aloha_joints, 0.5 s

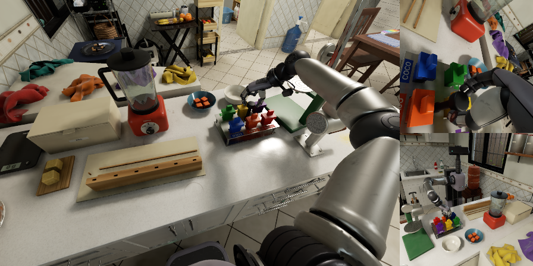R joints 123 63 50 66 -43 -68 -60, 542 -360 149, -2 -2 -100, 63 78 -3, 35, tips 13 16 104, 20 63 105, 5 63 105, -8 34 55. Torso joints 807. Base. Head -16 50. Camera 124 -25 565, 61 -18 -77, -28 -96 0
[2.147, 1.094, 0.877, 1.151, -0.748, -1.181, -1.052, 0.43, 0.013, 0.016, 0.104, 0.020, 0.063, 0.105, 0.005, 0.063, 0.105, -0.008, 0.034, 0.055, 0.807, 0.000, 0.000, 0.000, -0.283, 0.880]

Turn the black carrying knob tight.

[1.929, 0.860, 0.967, 0.698, -0.552, -1.601, -1.643, 0.43, 0.013, 0.015, 0.104, 0.020, 0.063, 0.105, 0.005, 0.063, 0.105, -0.008, 0.034, 0.055, 0.807, 0.000, 0.000, 0.000, -0.282, 0.879]
